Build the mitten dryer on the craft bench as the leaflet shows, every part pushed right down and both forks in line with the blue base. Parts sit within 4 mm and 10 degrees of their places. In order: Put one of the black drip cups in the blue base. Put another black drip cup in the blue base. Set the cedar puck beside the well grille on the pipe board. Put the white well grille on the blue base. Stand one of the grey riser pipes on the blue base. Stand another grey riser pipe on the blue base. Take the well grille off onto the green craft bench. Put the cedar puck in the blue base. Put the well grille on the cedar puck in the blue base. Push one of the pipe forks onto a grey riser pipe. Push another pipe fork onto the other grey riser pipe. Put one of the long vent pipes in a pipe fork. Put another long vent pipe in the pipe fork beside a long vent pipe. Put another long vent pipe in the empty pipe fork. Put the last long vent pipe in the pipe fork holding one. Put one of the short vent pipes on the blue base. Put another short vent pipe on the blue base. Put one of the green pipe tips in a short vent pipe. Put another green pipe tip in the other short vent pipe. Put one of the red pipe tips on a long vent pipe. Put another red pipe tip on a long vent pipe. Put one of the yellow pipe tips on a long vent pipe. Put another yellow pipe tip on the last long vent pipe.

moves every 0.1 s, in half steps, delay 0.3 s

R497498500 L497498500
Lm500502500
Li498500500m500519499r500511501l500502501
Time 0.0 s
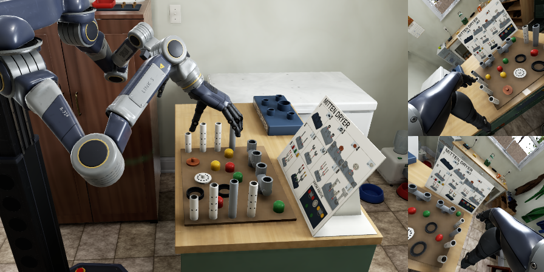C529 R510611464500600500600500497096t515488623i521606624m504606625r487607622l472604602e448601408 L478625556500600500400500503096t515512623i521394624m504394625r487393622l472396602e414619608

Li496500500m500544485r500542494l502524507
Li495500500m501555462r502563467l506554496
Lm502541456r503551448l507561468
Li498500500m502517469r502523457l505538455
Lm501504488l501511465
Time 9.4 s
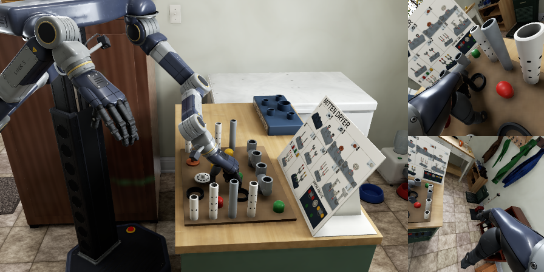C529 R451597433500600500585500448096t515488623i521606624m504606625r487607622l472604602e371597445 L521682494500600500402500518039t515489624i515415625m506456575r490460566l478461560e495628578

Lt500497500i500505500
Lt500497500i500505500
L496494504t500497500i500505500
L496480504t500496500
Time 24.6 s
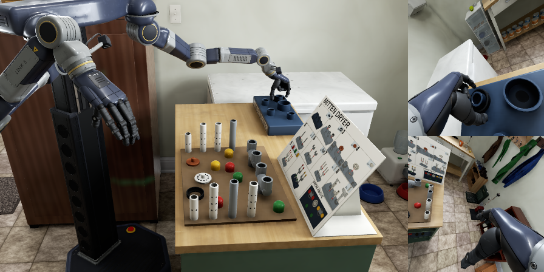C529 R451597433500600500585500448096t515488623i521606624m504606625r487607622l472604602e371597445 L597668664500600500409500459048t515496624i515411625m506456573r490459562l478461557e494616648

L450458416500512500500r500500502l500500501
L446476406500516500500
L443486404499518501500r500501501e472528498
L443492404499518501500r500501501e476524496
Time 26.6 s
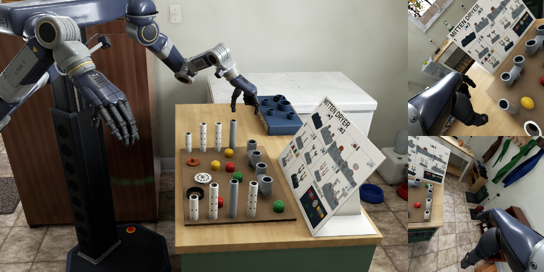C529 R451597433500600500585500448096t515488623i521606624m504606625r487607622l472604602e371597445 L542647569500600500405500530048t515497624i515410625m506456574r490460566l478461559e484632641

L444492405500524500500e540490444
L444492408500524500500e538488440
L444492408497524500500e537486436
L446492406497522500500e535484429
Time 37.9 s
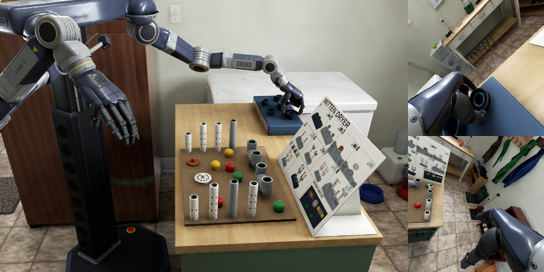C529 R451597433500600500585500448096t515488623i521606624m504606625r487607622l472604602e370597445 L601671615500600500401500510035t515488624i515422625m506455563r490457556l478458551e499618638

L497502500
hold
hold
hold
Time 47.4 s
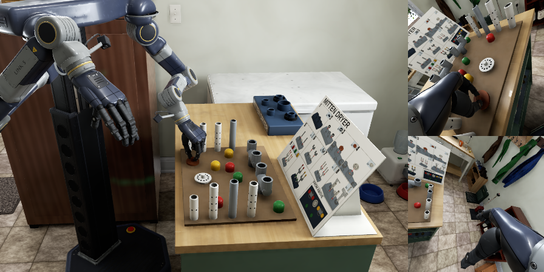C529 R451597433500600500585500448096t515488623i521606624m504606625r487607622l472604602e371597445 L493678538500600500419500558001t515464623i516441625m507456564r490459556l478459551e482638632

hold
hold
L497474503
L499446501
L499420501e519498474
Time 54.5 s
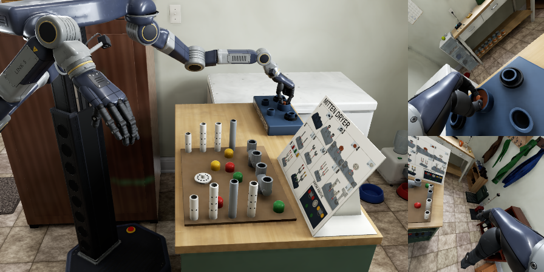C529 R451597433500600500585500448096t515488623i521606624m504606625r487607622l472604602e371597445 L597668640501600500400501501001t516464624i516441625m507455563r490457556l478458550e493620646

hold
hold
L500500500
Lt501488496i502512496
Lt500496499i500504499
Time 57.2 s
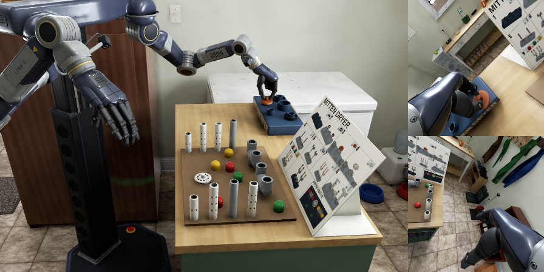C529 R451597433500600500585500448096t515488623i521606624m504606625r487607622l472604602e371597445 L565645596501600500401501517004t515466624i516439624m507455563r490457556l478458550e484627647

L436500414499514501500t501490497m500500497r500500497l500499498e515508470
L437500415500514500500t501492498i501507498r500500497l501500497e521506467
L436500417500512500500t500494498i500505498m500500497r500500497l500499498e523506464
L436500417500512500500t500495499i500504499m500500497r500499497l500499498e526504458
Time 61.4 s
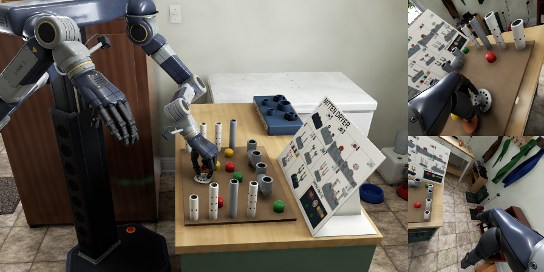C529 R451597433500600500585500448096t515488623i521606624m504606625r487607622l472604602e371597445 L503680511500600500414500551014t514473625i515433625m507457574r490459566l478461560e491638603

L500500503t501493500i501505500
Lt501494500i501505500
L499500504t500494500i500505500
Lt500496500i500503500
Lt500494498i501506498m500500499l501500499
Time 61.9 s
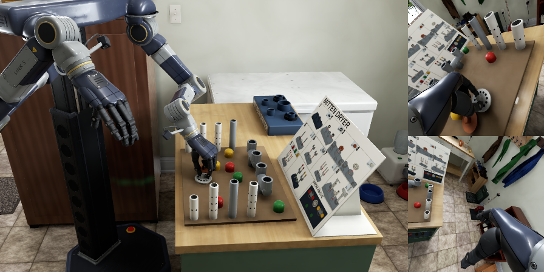C529 R451597433500600500585500448096t515488623i521606624m504606625r487607622l472604602e371597445 L503680511500600500414500551004t515466625i515438625m507457574r490459566l478461560e491638603

Lt501488495i502513495m500500497r500500497l501500497
L500498503t502483493i503518493
L500484503i503516494m500500497l501500497
L499470501t502482494i503516494m500500497r499500497l501500497
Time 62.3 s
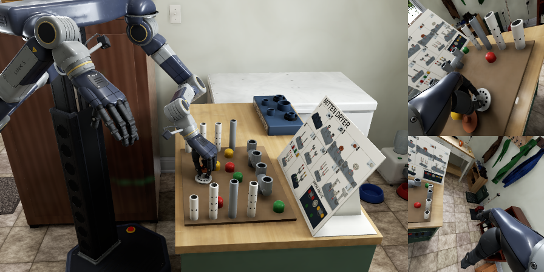C529 R451597433500600500585500448096t515488623i521606624m504606625r487607622l472604602e371597445 L503680511500600500414500551000t515464625i516440625m507457573r490459565l479461559e491638603

L499478501i503517494m500500497
Lm500500497r500500497l500500498
Lm500500497r500499497l500500498
hold
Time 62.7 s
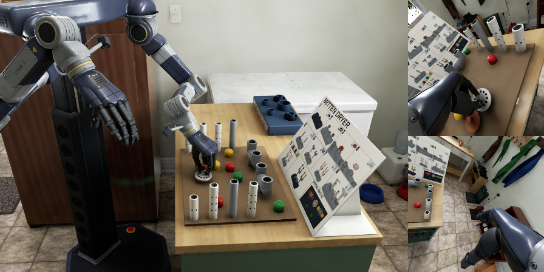C529 R451597433500600500585500448096t515488623i521606624m504606625r487607622l472604602e371597445 L503676511500600500414500551000t515463624i516441625m507456569r490459561l480461555e492637603

Lm500500497r500499497l500499498
hold
L499494504
L499472504m500499498r499499499l500499499
L500446503e520482488
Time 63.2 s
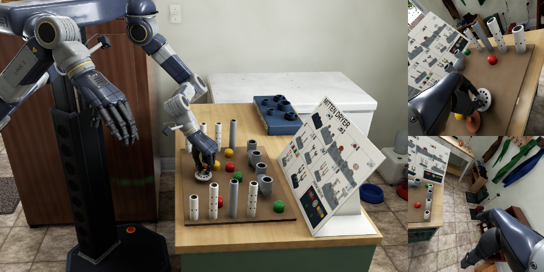C529 R451597433500600500585500448096t515488623i521606624m504606625r487607622l472604602e371597445 L503676511500600500414500551000t515463625i516441625m507456565r490459557l479461552e492637603

L499418501e531472480
L499400501e535466472
L502392507r500499499l500499500e535462470
L507394513e533458477
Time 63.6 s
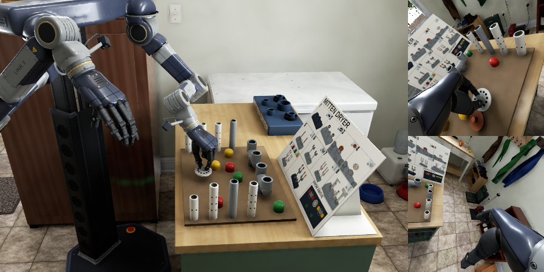C529 R451597433500600500585500448096t515488623i521606624m504606625r487607622l472604602e371597445 L503668511500600500414500551000t515463625i516441625m507455563r490458556l478459551e496634600

L523410536500498500500
L542432563500496500500
L556460581501494501500
L561484589501494501500e499504576
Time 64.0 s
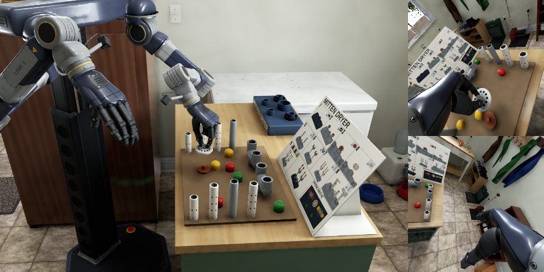C529 R451597433500600500585500448096t515488623i521606624m504606625r487607622l472604602e371597445 L504645513500600500414501551000t515463625i516441625m507455563r490457556l478458551e502626597

L564500592501494499500e488508585
L564506592501492499500e479512582
L563508591503490500500e473512574
L561508589503490500500e470510569
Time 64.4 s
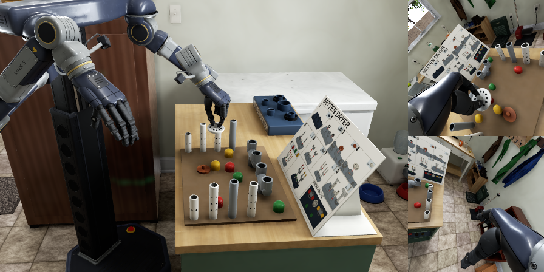C529 R451597433500600500585500448096t515488623i521606624m504606625r487607622l472604602e371597445 L517638530500600500412500547000t515463625i516441625m507455563r490457556l478458551e502626613

L561508589501490499500e467508563
L563510591503490497500e467506557
L563508591504490498500e471502550
L563508591504490498500e473498543
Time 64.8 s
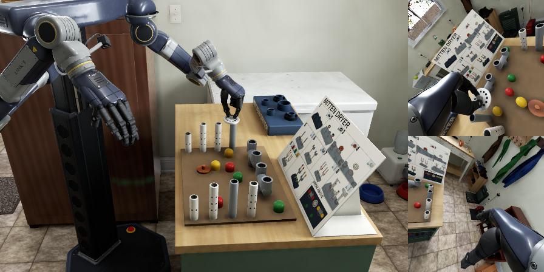C529 R451597433500600500585500448096t515488623i521606624m504606625r487607622l472604602e371597445 L531640550500600502409500541000t515463625i516441625m507455563r490457556l478458551e495629629

L563508591504488498500e477498539
L563508591504488498500e481496534
L563508588504490498500e485492530
L563506588506490497500e488490527
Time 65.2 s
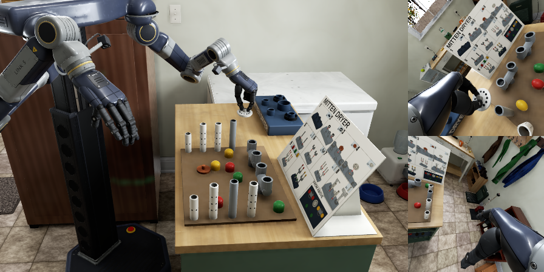C529 R451597433500600500585500448096t515488623i521606624m504606625r487607622l472604602e371597445 L546642570501600504406500533000t515463625i516441625m507455563r490457556l478458551e489629639

L561508589506490497500e492488523
L561508589506490497500e496486521
L561508589506490497500e502484518
L563506588506490497500e506482514
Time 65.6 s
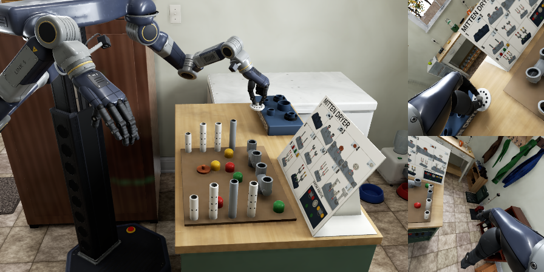C529 R451597433500600500585500448096t515488623i521606624m504606625r487607622l472604602e371597445 L558644587501600508404499527000t515463625i516441625m507455563r490457556l478458551e487627644

L563506588506490497500e510478513
L561508589507490498500e513476510
L561508589507492498500e517474505
L561508586508492497500e523472502
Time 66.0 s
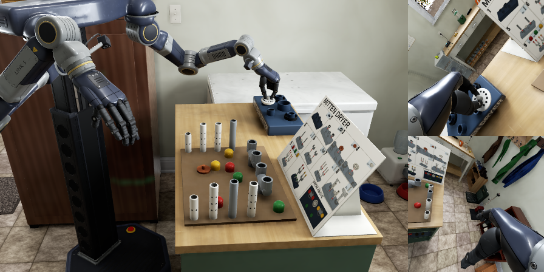C529 R451597433500600500585500448096t515488623i521606624m504606625r487607622l472604602e371597445 L574646609502599512402500518000t515463625i516441625m507455563r490457556l478458551e487622649

L560516582508494497500e524474498
L555524578507494498500e524478492
L541532559e518488490
L526538536503498497500e510500490
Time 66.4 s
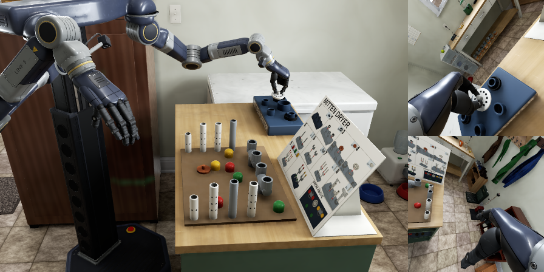C529 R451597433500600500585500448096t515488623i521606624m504606625r487607622l472604602e371597445 L589649628501598518401499512000t515463625i516441625m507455563r490457556l478458551e492617650

L512534517
L503524506
L499514501
L497508500
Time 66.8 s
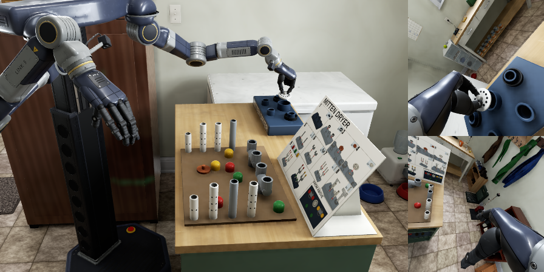C529 R451597433500600500585500448096t515488623i521606624m504606625r487607622l472604602e371597445 L597656640501598521400499509000t515463625i516441625m507455563r490457556l478458551e494615648

L497504500
hold
hold
hold
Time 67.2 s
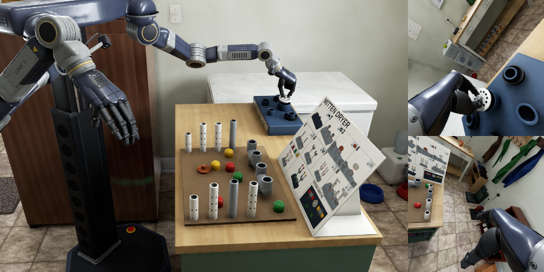C529 R451597433500600500585500448096t515488623i521606624m504606625r487607622l472604602e371597445 L597659640502598521400500510000t515463625i516441625m507455563r490457556l478458551e494616647

hold
hold
L496496499
hold
L496498499
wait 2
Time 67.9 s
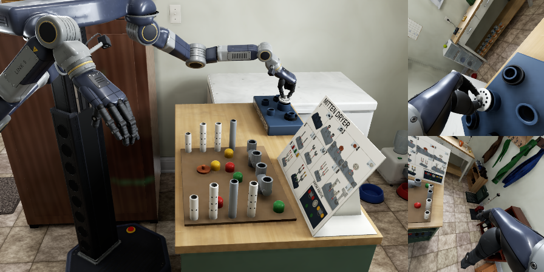C529 R451597433500600500585500448096t515488623i521606624m504606625r487607622l472604602e371597445 L597659640502598521400500510000t515463625i516441625m507455563r490457556l478458551e494616647

L497504503
L497510503
L497510500
L496506496
L496506493
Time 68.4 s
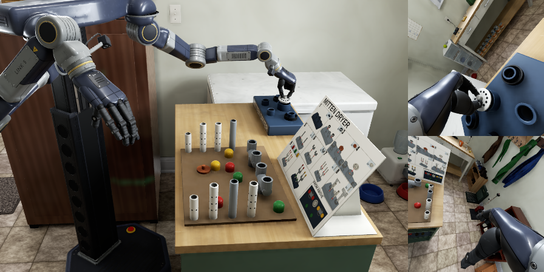C529 R451597433500600500585500448096t515488623i521606624m504606625r487607622l472604602e371597445 L597660640502598521400500510000t515463625i516441625m507455563r490457556l478458551e494617647

L497506494497500500500
L499504499492500500500
L499504504483500500500
L497506509476500502500t504483494
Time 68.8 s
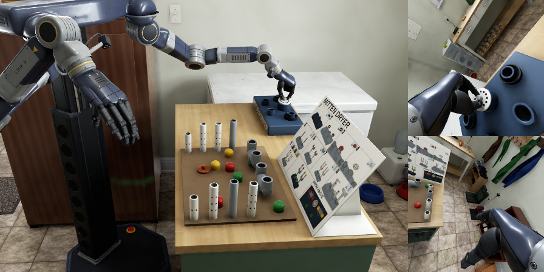C529 R451597433500600500585500448096t515488623i521606624m504606625r487607622l472604602e371597445 L597662639502598521400500509000t515463625i516441625m507455563r490457556l478458551e493618647

L497506511473500502500
L499502507483500500500
hold
hold
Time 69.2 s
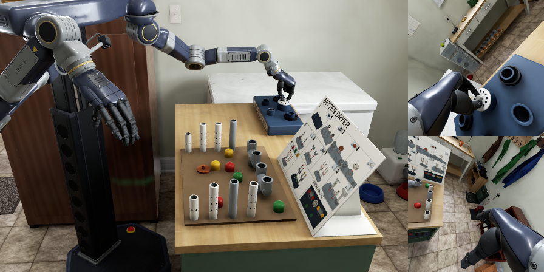C529 R451597433500600500585500448096t515488623i521606624m504606625r487607622l472604602e371597445 L597664640501600507400500509000t515463625i516441625m507455563r490457556l478458551e493618647

Lt502487495i502513495
Lt501496499i501504499
L497496500t500501500i500499500
L497492500t500502500i500498500
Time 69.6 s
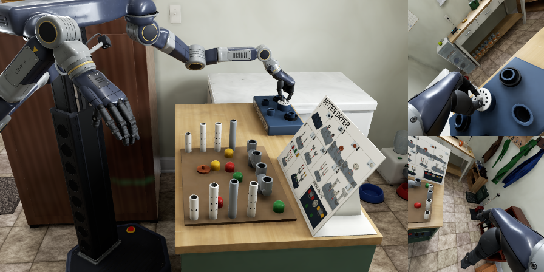C529 R451597433500600500585500448096t515488623i521606624m504606625r487607622l472604602e371597445 L597664640501600502400500509000t516463625i516441625m507455563r490457556l478458551e493618647

L497478500t500503500i499497500
L499464501t500504500i499496500
L499460501t500505500m500500502r500502504l501502502
L497466500i500499500m500501507r500501504l501503503
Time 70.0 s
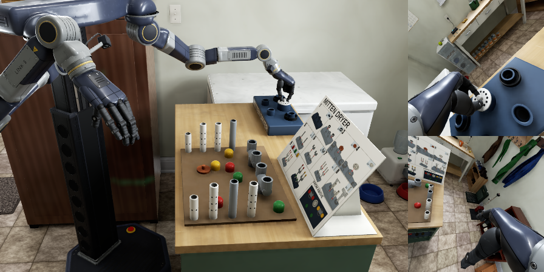C529 R451597433500600500585500448096t515488623i521606624m504606625r487607622l472604602e371597445 L597663640500600502400500509004t516466625i516439626m507455563r490457556l478458551e493618647

L497480500m500501505r500502507l500501504
Lm500502505r500500504l500500503
Lm499501504r500500504l501500502
Lr500500502l501500502
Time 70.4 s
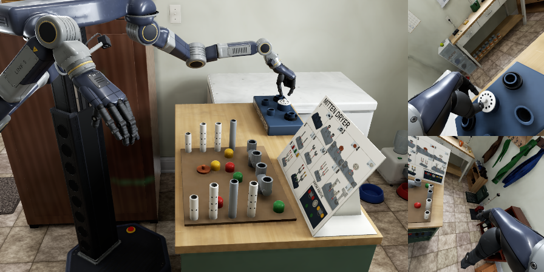C529 R451597433500600500585500448096t515488623i521606624m504606625r487607622l472604602e371597445 L597655640501600502400501509010t516470625i515435626m507456567r490458559l478461554e494616648

Lt499500500m499498503
Lt499504501i500494501m500499506r500501501l500500502
Lt499516502i501481502m499498520r500501501
Lt500531501i504470501m499479543r500501501l500500502
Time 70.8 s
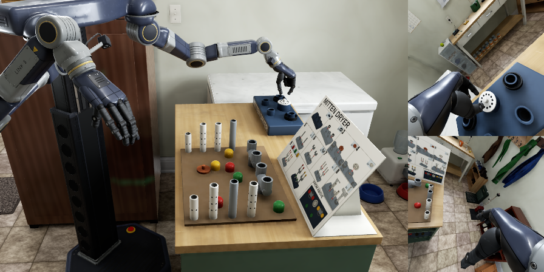C529 R451597433500600500585500448096t515488623i521606624m504606625r487607622l472604602e371597445 L597655640501600502400500509009t516471625i516436626m506457572r490459564l479461557e494616648

Lt500535497i508467497m498445545r500500501
Lt501526496i506478496m501446529
Li504489497m501460508
Lm502482500
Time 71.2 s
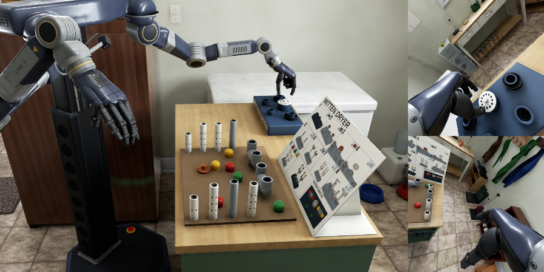C529 R451597433500600500585500448096t515488623i521606624m504606625r487607622l472604602e371597445 L597655640501600502400500509036t515486627i517417628m505454596r490460565l478461558e494616648

Lm501492500
L494496497t500496501i500507501m500506500
L483494481500502500500t500489501i500516501m500512500e490504507
L464494460500504500500t499486501i500515501m500512500e479516510
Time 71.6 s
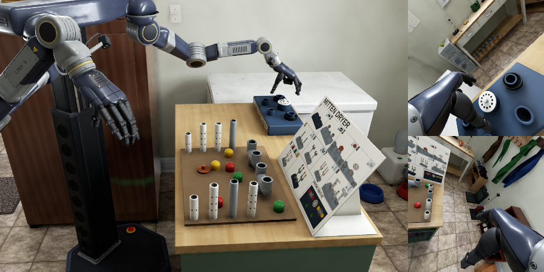C529 R451597433500600500585500448096t515488623i521606624m504606625r487607622l472604602e371597445 L597655640501600502400500509096t515512623i523395624m506395625r490460566l478461559e494616648

L445492439499508501500t499487500i500512500m500512500e468530508
L433488425499510501500t500488500i500512500m500512500e463534504
L429488418500512500500t500488500i500512500m500512500e465534499
L427488414499514501500t500487500i500510500m500512500e469530498
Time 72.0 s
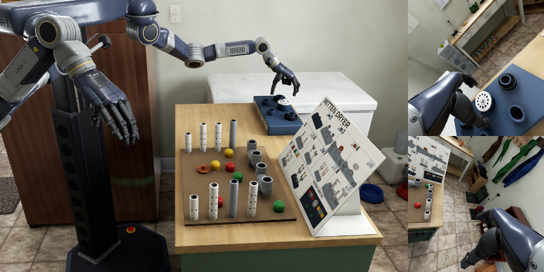C529 R451597433500600500585500448096t515488623i521606624m504606625r487607622l472604602e371597445 L592655634501600502401500511076t515500624i523410625m506407625r490460566l478461559e489620650

L427490414499516501500t500490500i500505500m500505500e474528495
L427488417499518501500t500497500i500503500m500505500e477526492
L427488417499518501500t500498500m500503500e483522489
L427488417499518501500t500498500i500502500e487518488
